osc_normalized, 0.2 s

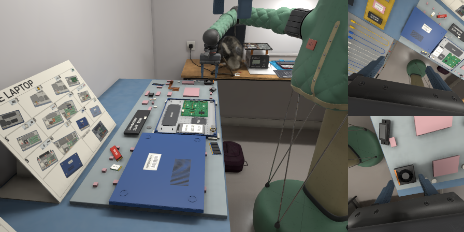R 494 -382 61, 0 0 -100, 95 -30 0, 65. L 740 460 446, 0 0 -100, 0 -100 0, 110. Base. Camera 921 911 467, -15 -89 -44, -98 18 -1

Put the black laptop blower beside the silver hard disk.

[0.001, 0.006, 0.000, 0.000, 0.000, 0.000, -0.19, 0.000, 0.000, 0.000, 0.000, 0.000, 0.000, -1.00, 0.000, 0.000, 0.000]
